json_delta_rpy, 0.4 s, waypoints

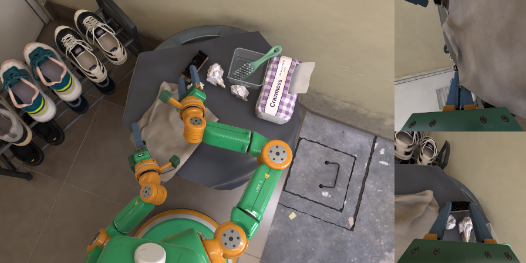R 522 -275 542, 80 -26 -54, 16 -78 60, 43. L 457 -74 480, 92 -8 -39, -39 4 -92, 2. Camera 165 -143 1475, 20 -9 -98, -42 -91 0

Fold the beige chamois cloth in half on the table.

{"right": {"position": {"x": 11.8, "y": -12.7, "z": -3.9}, "rotation": {"roll": 19.3, "pitch": -3.3, "yaw": -31.4}, "grip": 0.66}, "left": {"position": {"x": 0.0, "y": -0.1, "z": 0.0}, "rotation": {"roll": -0.1, "pitch": 0.0, "yaw": 0.0}, "grip": 0.00}}
